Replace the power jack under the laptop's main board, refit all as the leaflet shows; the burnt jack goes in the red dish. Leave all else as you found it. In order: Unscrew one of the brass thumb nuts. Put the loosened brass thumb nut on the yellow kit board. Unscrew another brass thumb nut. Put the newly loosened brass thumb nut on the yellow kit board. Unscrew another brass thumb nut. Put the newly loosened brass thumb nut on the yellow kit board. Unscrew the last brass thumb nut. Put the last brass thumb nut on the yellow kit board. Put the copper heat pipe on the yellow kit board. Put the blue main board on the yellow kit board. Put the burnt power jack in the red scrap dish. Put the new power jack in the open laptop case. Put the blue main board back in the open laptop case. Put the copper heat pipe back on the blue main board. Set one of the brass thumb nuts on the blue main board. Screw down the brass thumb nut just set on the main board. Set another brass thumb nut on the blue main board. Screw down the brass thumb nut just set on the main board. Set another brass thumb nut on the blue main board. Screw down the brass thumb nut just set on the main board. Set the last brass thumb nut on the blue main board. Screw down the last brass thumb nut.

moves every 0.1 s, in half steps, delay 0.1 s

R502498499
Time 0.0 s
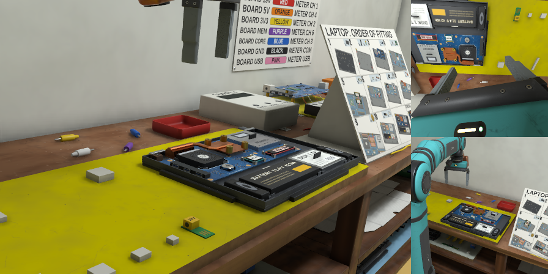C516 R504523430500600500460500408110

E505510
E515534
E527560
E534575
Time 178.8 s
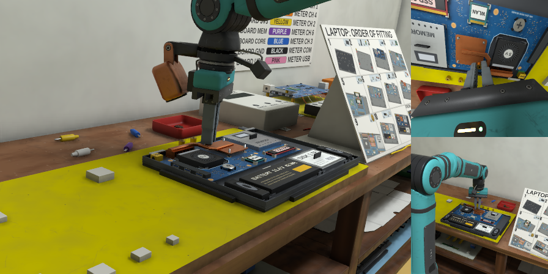C516 R509563461500600500444500417010

R502498499500636500500
R502498499500634500500
R501498498500636500500
R501498498500636500500
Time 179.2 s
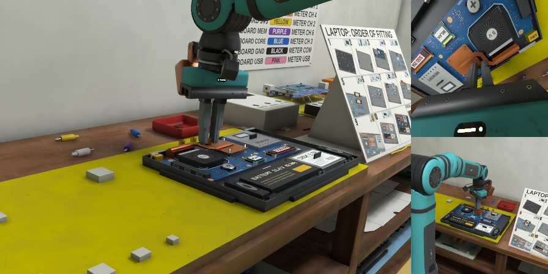C516 R509563461500600500403500475010

R500498498500636500500
R500498498500634500500
R502498498500636500500
R502498499500636500500
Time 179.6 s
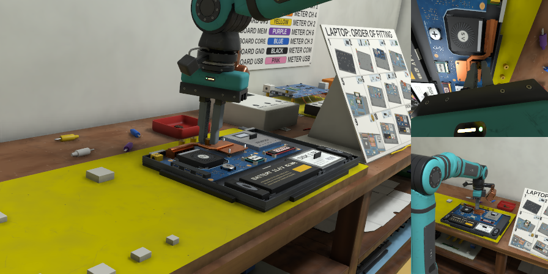C516 R509563461500600500417500555010

R502498499500636500500
R501498499500634500500
R501496498500632500500
R501496498500624500500
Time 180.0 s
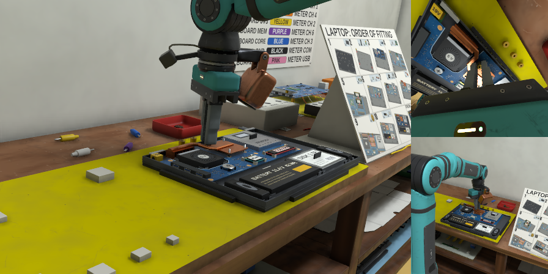C516 R509563461500600500485500599010

R500496498500602500500
R500496498500562500500
hold
hold
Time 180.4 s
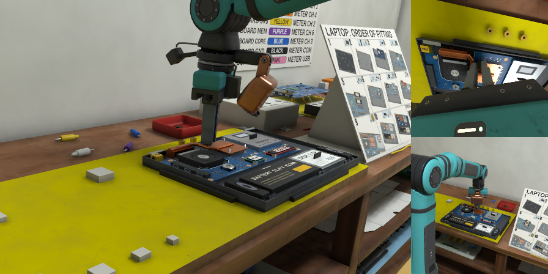C516 R509563461500600500531500595010

hold
R502496499501500502510
R502496499501500502507
hold
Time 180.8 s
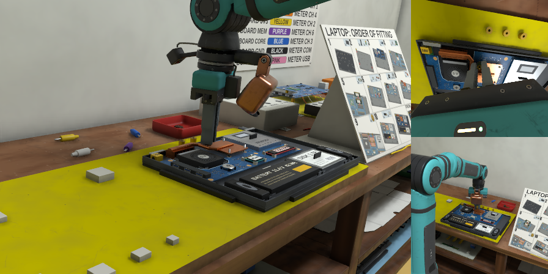C516 R509563461500600501531499595020

hold
R499498498500498500500
R501498497500470500500
R501498497500432500500
